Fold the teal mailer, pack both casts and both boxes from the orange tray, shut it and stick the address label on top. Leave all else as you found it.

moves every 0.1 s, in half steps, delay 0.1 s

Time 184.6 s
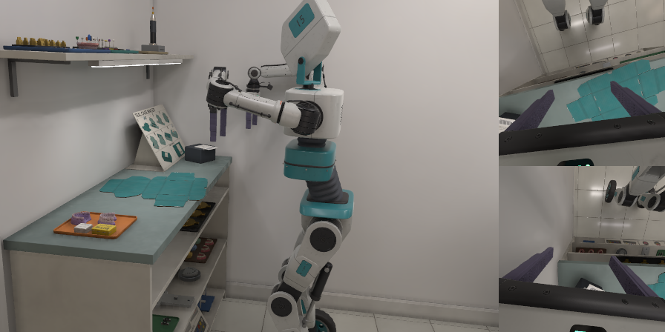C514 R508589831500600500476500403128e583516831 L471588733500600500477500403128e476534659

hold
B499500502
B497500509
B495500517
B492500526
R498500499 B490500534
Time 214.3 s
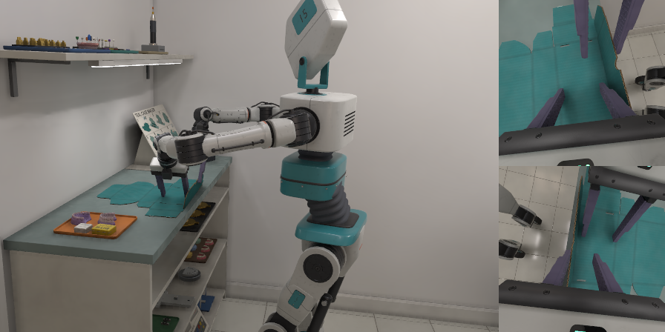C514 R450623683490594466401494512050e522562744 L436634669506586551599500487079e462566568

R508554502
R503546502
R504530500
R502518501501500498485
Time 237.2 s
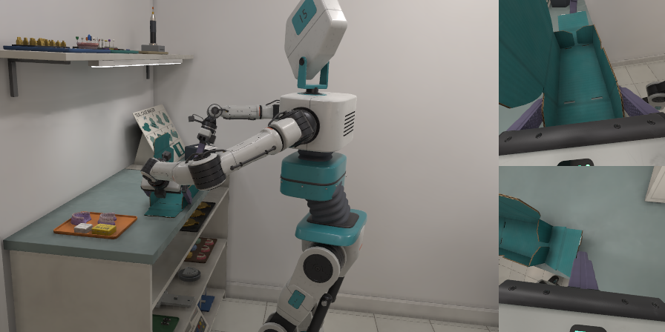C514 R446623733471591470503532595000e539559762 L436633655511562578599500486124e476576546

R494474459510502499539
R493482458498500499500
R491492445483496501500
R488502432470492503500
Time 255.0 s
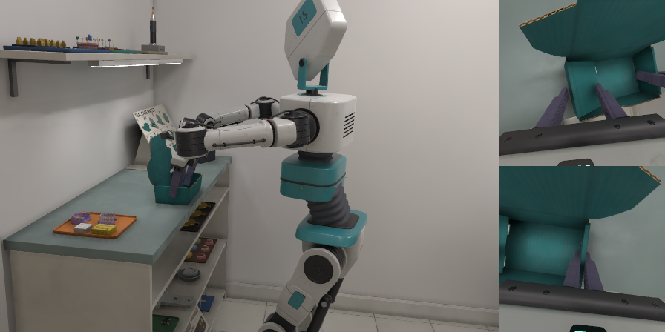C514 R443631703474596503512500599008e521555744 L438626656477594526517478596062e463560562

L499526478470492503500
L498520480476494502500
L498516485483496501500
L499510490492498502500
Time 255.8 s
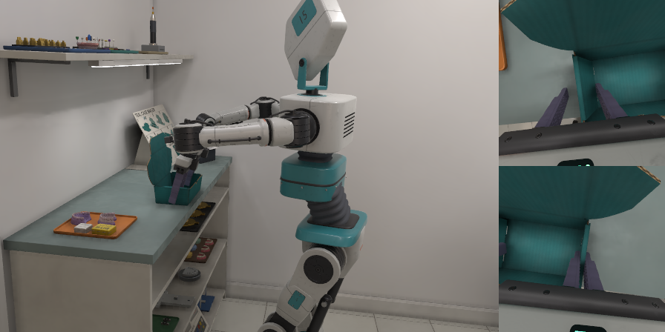C514 R443631702474597503511500599008e521555744 L438631651474596503511500599062e460559574

L500500500498500499460
hold
L497500501500500500460
L498500499500500500474
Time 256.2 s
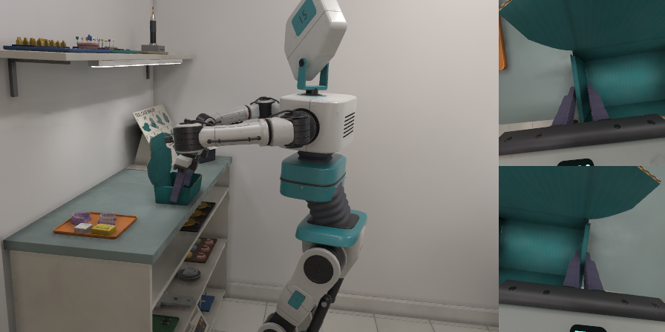C514 R443631702474596503511500599008e521555744 L438631651474597503511500599022e460559574

hold
hold
hold
hold
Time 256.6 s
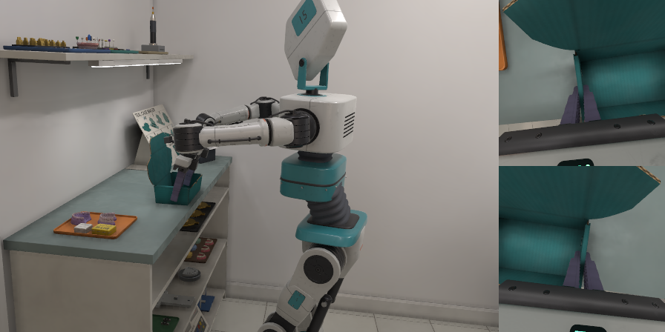C514 R443631703474596503512500599008e521555744 L438631650474597503511500599008e460559574

hold
hold
R501502498500500500527 L499500502500500500528
hold
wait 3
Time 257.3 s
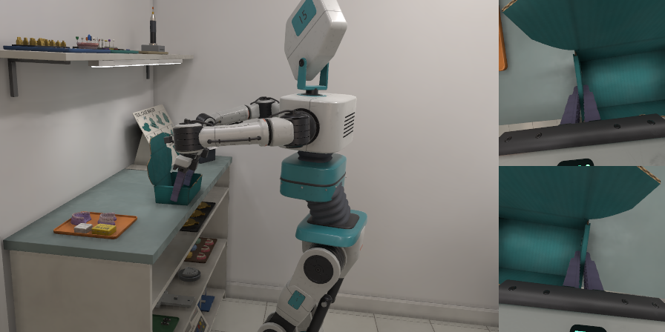C514 R443631703474596503512500599008e521555744 L438631651474597503511500599008e460559574

hold
hold
hold
hold
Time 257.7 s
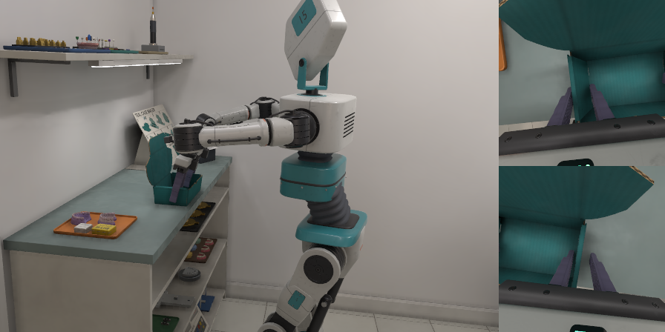C514 R443632703474597503512500599035e521556744 L438631651474597503511500599036e460559574

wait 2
L500502500500500500497
hold
L501502498
L501502498
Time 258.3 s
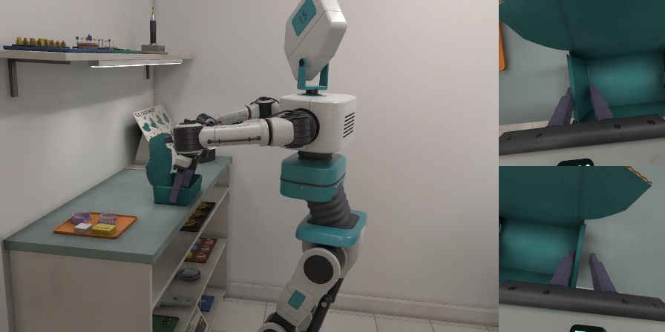C514 R443632703474596503512500599035e521555744 L438632651474597503511500599034e460559574

hold
hold
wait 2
L500494500500500500503
L500488500500500500490
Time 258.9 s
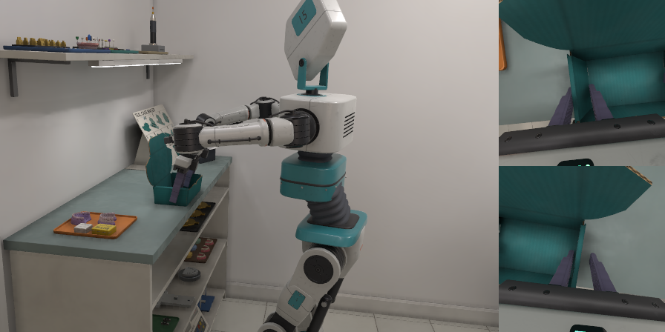C514 R443632703474596503512500599035e521555744 L438632651474597503511500599034e460559574

L499490502500500500490
L500496500499500502490
hold
L500500500500500500490
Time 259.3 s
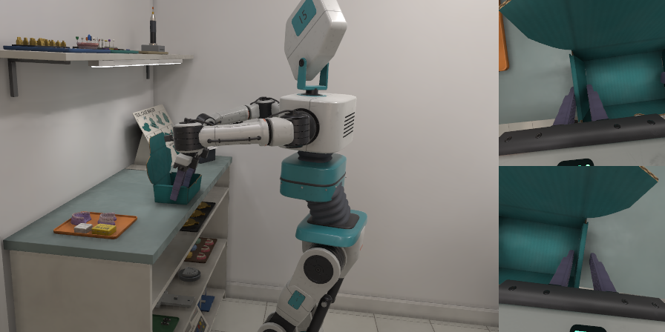C514 R443632703474596503512500599035e521555744 L438630651474596503511500599024e460559574

L500500500500500500490
L500500500500500500490
L500500500500500500493
L500500500500500500493
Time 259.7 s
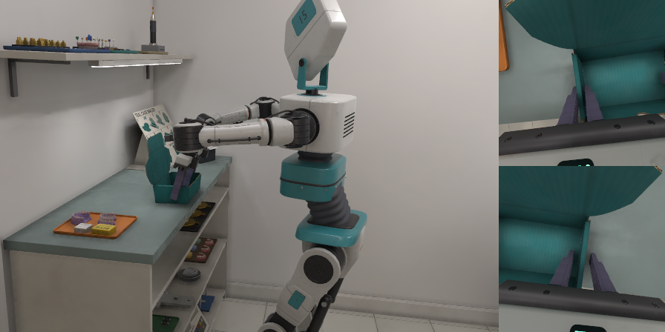C514 R443632703474596503512500599035e521555744 L438630651474596503511500599014e460559574

hold
hold
hold
hold
hold
hold
hold
hold
L500500500
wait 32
L500502500
L500516500
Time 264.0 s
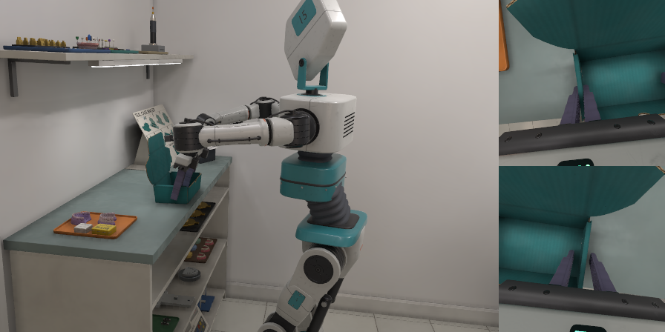C514 R443632703474596503512500599035e521555744 L438630651474596503511500599009e460559574

L500528500e501504503
L503526499499500497495e501504503
L501524498
L501524498499500497500
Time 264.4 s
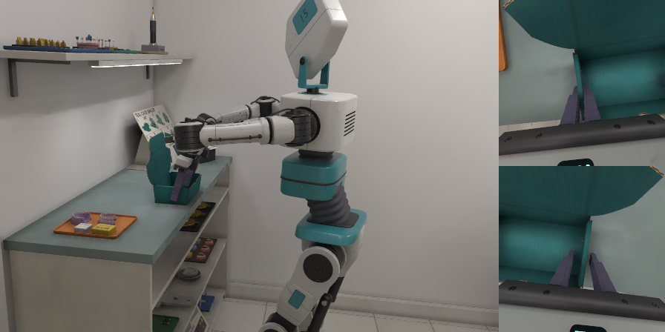C514 R443632702474596503512500599035e521555744 L438631651473596503511500599009e460559574

hold
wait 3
L501514498
L501508498499500497527
hold
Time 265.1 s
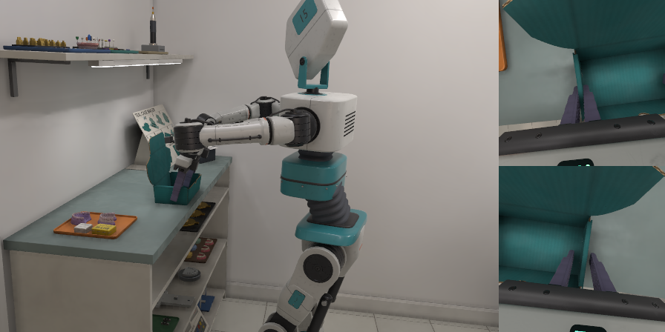C514 R443632703474596503512500599035e521555744 L438631651473596503511500599008e460559574

L501506498
hold
hold
hold
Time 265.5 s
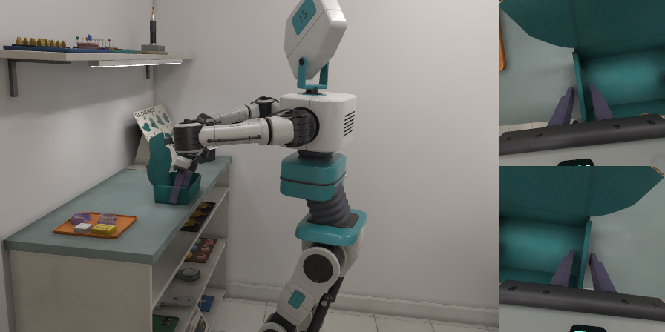C514 R443632703474597503512500599035e521555744 L438632651474597503511500599035e460559574

hold
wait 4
R499472502 L499468502
R498442503 L496438502
R500428504 L496426502
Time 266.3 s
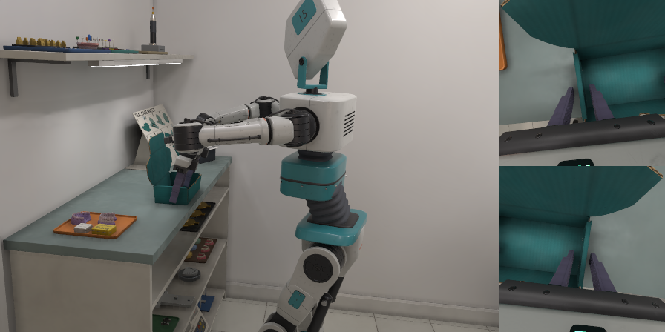C514 R443631703474597503512500599035e521554744 L438632651474597503511500599035e460558574

R501434505 L497434498
R502462520 L496460484
R503492530 L497490470
R501514522 L497514477
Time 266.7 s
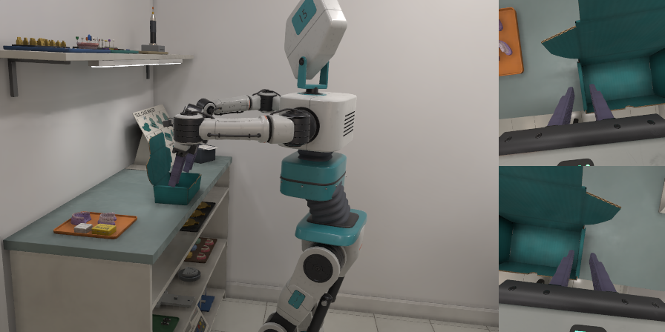C514 R443617705474596503512500599035e522548746 L437616649474597503511500599035e460552572

R500524507 L497526493
R501526503 L500526500
R501528503 L500528500
R501530503
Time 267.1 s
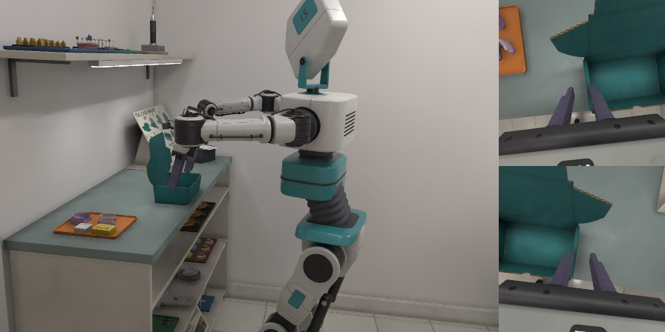C514 R443618708473596503511501599035e523549747 L437618647473596504511499599035e461553569

R501526503 L499524497
R501508503 L498508499
R501492503 L498490499
R501488503 L500488500
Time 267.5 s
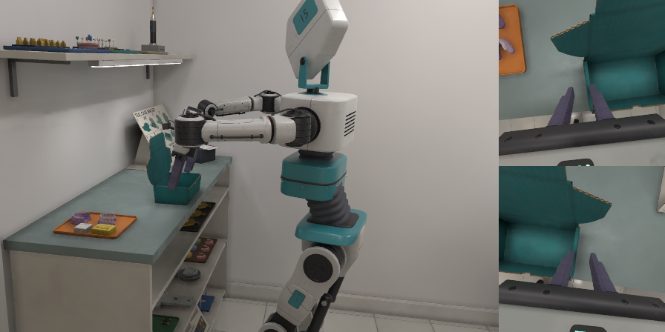C514 R443618708473596502511501599036e524549747 L436618647474596504511499599035e461554569

L502490501
hold
hold
hold
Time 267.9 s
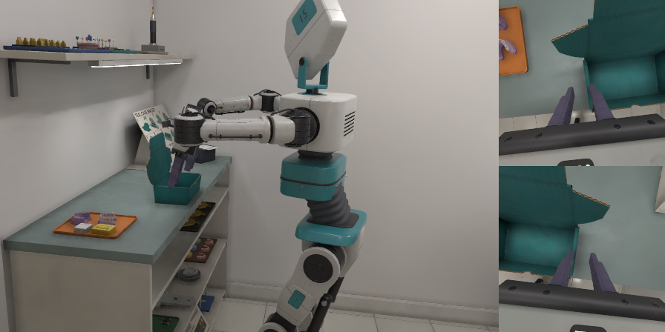C514 R443617708474596503512500599035e523548747 L437617647474597503511500599035e460553570

R503500502 L501500503 B500500502
R506500506500502500500 L502500504500502500500 B501500506
R508500507 L503500507 B502500510
R509500508500502500500 L505502510500502500500 B503500513
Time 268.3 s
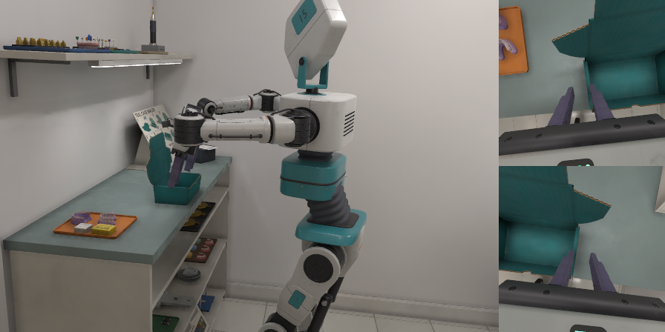C514 R443617708474596503511500599035e523548747 L437617647474597503511500599035e461553569

R513500513500504500500 L508502514500504500500 B503500515
R519500519500506500500 L509500520500506500500e496492514 B504500518
R521500522500506500500 L509500524500506500500 B504500520
R522500525500506500500 L508500526500506500500 B504500521
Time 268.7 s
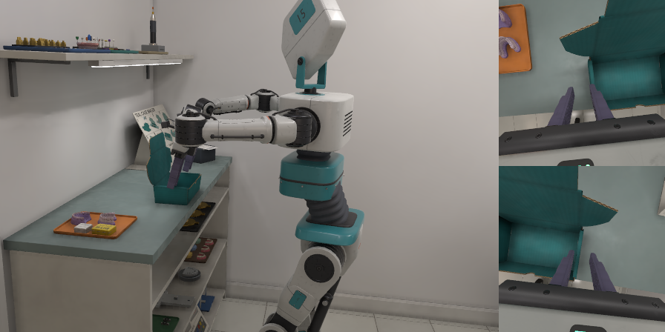C514 R442617705474596503510500600035e519548749 L436617644474597502509500600035e462552567

R525502529501506498500 L510500530500506500500 B504500521
R525500532501508498500 L509498531500508500500 B504500521
R525500532498508499500 L508500533500508500500 B504500520
R523502531498508499500 L508500533500508500500 B503500518
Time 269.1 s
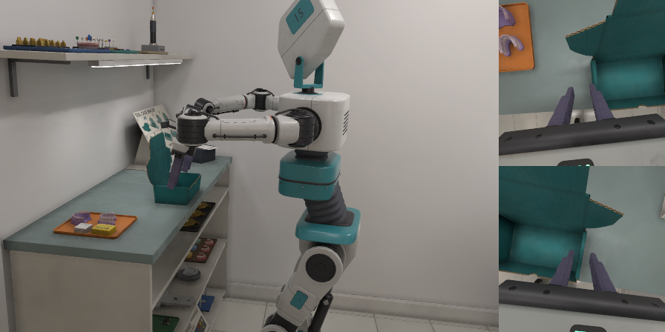C514 R441617704474596503508500600035e515547751 L436617642474597502508500600035e464552566

R522502530500506500500 L508500533500508500500 B503500515
R521500527500506500500 L506500529502506501500 B503500512
R518500525500506500500 L503500525502504501500 B502500508
R513500522501504498500 L501500522500504500500 B501500505
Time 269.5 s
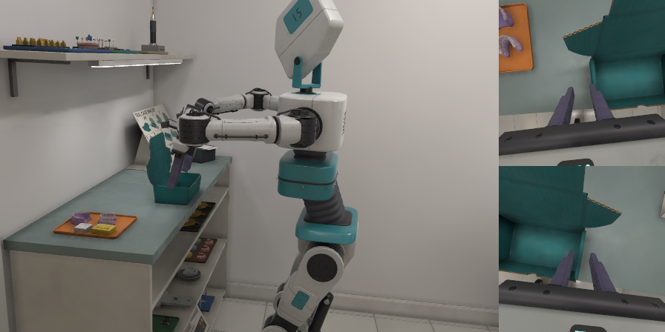C514 R441617704474596502509500600035e513547755 L436617643474597502509500600035e465552567

R508500517501504498500 L501500517500504500500
R506500513500504500500 L502500513500504500500
R506500509 L501500510
R504500505
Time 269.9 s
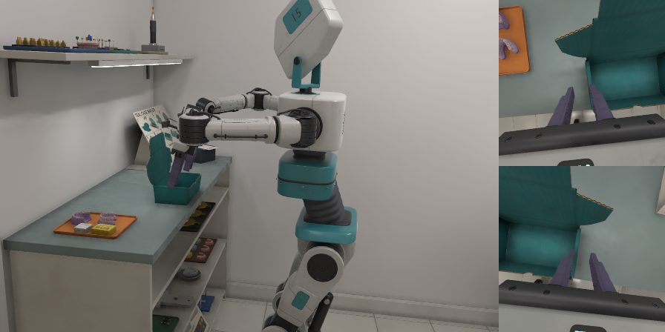C514 R442617707474597503511500599035e514547757 L436617646474597503510500599035e464552570

L499500502
hold
hold
hold
R501486505 L501490503
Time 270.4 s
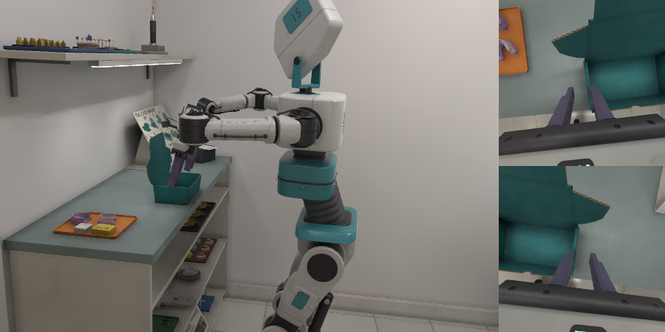C514 R443617708474597503511500599035e515547758 L436617647474597503511500599035e464552570

R503474514498500499540 L498482499500500500521
R505480522488498500540 L482482464
R504492528478494498540 L464486424501502503500
R503498530473492498540 L447492409501502505500
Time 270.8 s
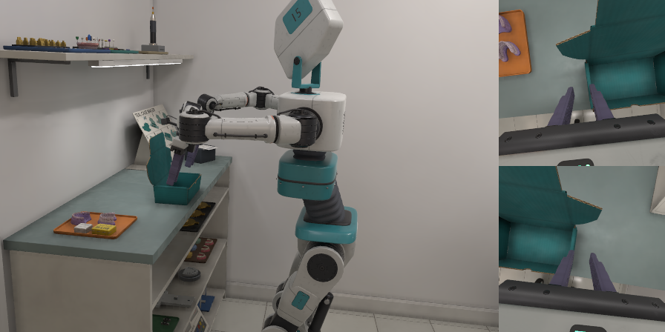C514 R444613711474597499511504599035e518547760 L435614644474596503511500599035e465551568

R503498530473492498540 L439498411501502505500
R503498530473494498540 L433500417500502504500
R503500530477488500538 L431500418500502504500
R501500517494456510500 L429502417501502505500
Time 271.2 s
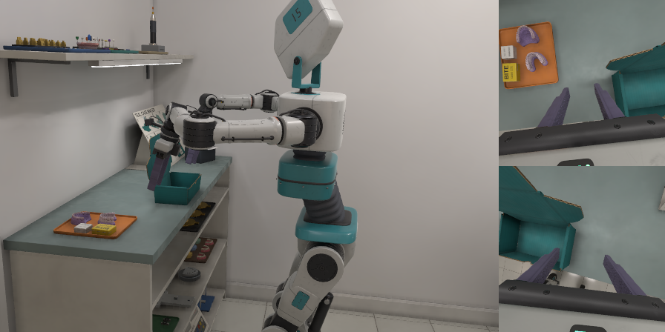C514 R444613716476595481506521598100e527551767 L424613627471596504512500599056e470551552

R500500504514422523500 L429502417500504507500
R500500500523406528500 L429502417500504507500
R500500500525404529500 L430502420501502505500e516498474
R500500500523404531500 L430502420501502505500
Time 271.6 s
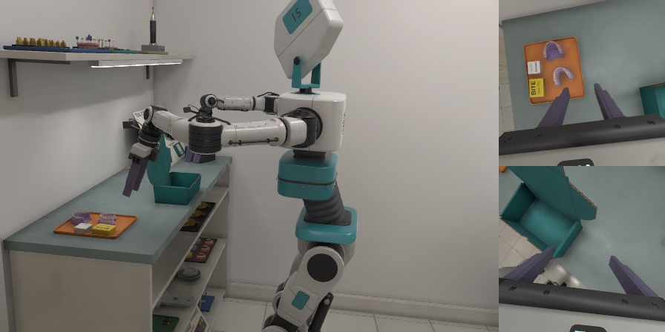C514 R445612719477593471455516588128e529553768 L406613607467594506515500599056e475553543

R500500500523402531500 L428502419500502507500
R500500500525404529500 L431502418499502506500
R500502500521410527500e500500500 L430504420499502506500
R498516499498442515500 L438516429500502507500
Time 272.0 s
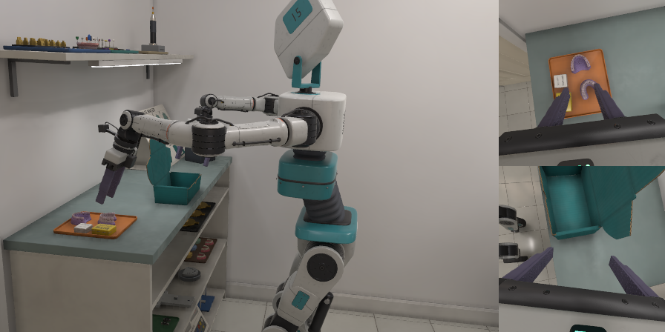C514 R444612720477593471407488536128e529554768 L391613589464593507517500599056e477553540

R494528499475478499500 L452526445500502507500
R495536497466494491500 L472518469
R494536494464496490500 L489506491
R494534491464494490500
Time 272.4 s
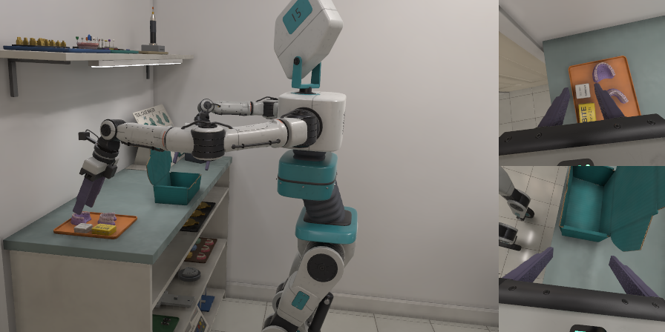C514 R444618719483587455402486511128e528559768 L380617577460592508519500598056e476555541

R492534490463494492500
R493536481465492493500
R491536476466490494500
R491534473470488496500
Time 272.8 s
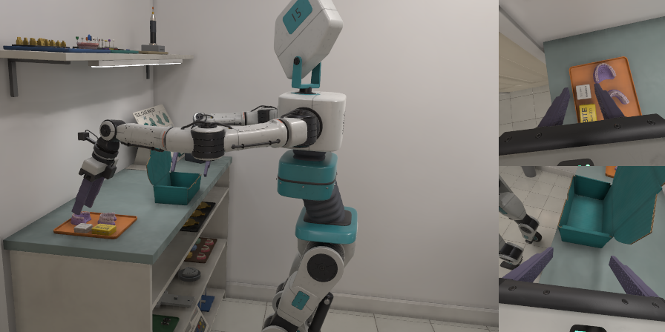C514 R442624717490575434401495509128e523568762 L380617577460591507518500598056e476555541

R491532476473490498500
R494524480479492496500
hold
hold
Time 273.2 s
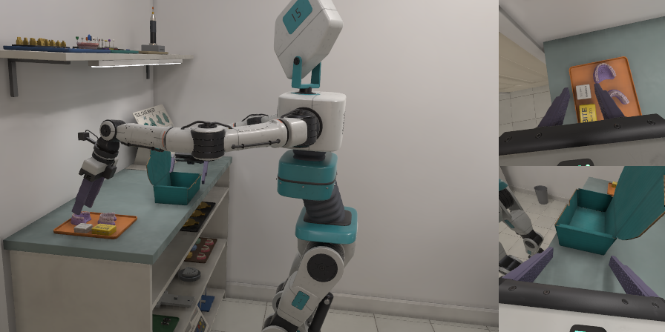C514 R441632711500556417400500500128e511576748 L380617577460591507518500598056e476555541

hold
hold
hold
hold
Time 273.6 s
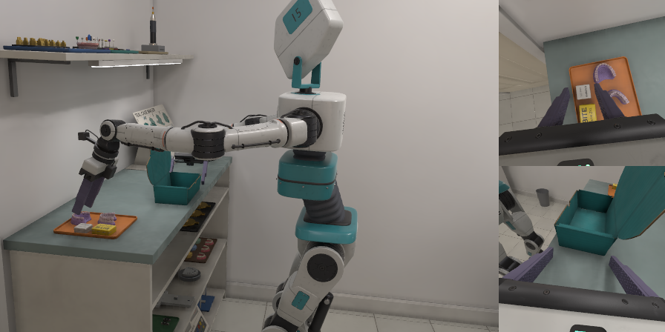C514 R440632711500556417400500500128e511576747 L380617577460591507518500598056e476555541

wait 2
R497502475499498502500 L501524503500502500500
R495504455499496502500 L502548504500504500500
R501504463 L503556502
R508502484500502500500 L502548501
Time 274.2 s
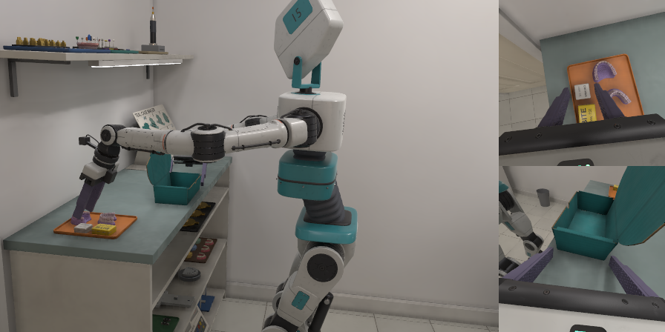C514 R440632707501556417400500499128e511577747 L380621577460591508520500598056e476557541

R507500492500514500500 L499534502
R503500488500524500500 L500522500
R501498491498518499500 L500512500
R502498497
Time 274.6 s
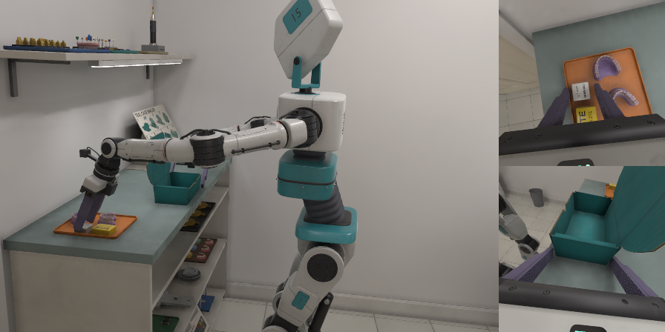C514 R441633703493556418400500508128e519578755 L380631577460591508520500598056e476561542

hold
R500500500500500500484 L500500500500500500460
R500500500 L500498500500500500460
L500500500500500500460
L500500500
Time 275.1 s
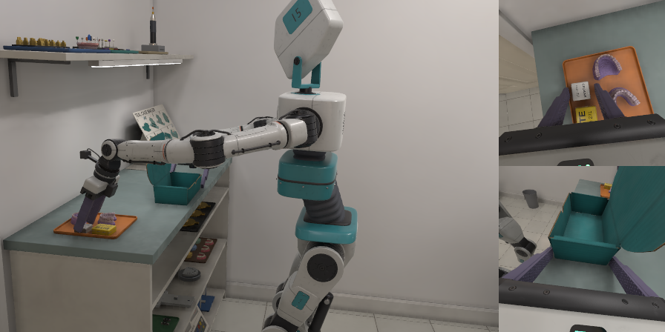C514 R441632702491556418401500511128e520579756 L381631577460591508520500598056e476561542

L500500500
L500500500500500500461
hold
R500502500500500500492
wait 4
R500502500500500500510 L498484499
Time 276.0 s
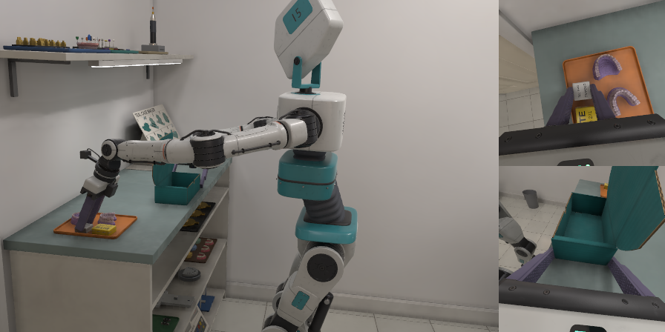C514 R441632702491556417401500511120e520579756 L381631577460591508520500598038e476561542

L500464500
L506438506
L512422514e503464490
L530434535501498498500e503468490
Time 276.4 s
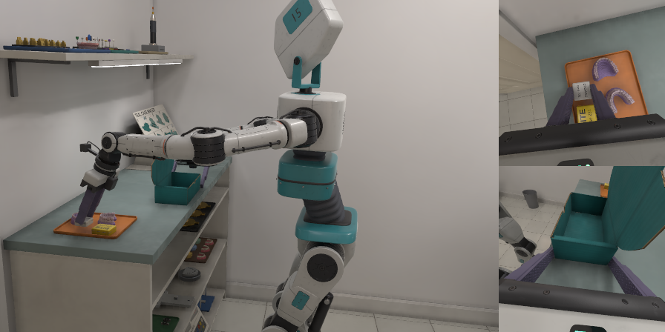C514 R441633702491556418401500511128e520579756 L381624578460591508520500598038e476558541

L548462555e507480488
L562484571500498500500
L569494579500498500500
L571498583501498498500
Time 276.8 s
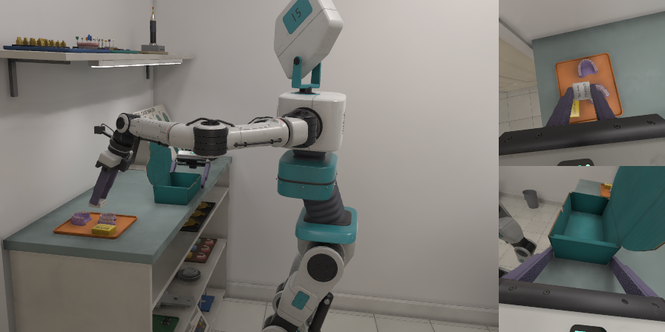C514 R441633702491556417401500511128e520579756 L391614589459591508519500598038e478553538

L572498586501498498500
L573498584499496497500
L573498584
L573498584501498498500
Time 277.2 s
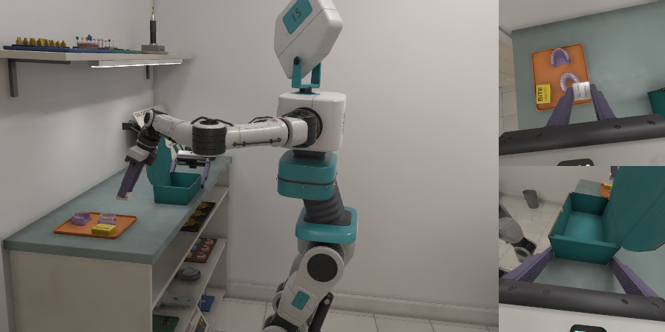C514 R441632702491556417401500511128e520579756 L406613607459591507516500599038e476553541

L571498583500498500500e476492539
L571498583500498500500
L567498585501498498500
L557500591501498498500
